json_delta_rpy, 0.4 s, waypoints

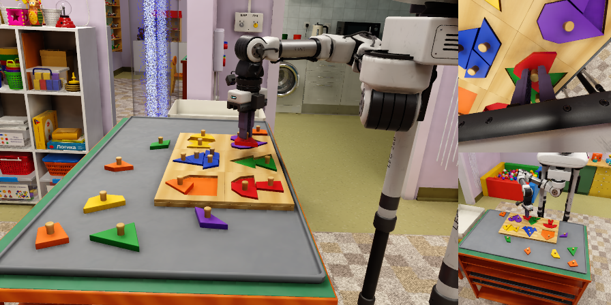R 523 -211 88, 0 -1 -100, -69 -72 1, 13. Base. Camera 590 780 388, -2 -94 -34, -100 1 4

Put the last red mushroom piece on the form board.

{"arm": {"position": {"x": 4.0, "y": 128.1, "z": -4.0}, "rotation": {"roll": 0.5, "pitch": 0.0, "yaw": -10.7}, "grip": 0.00}, "base": {"forward": 0.1, "left": -0.2, "turn_left": 0.0}}
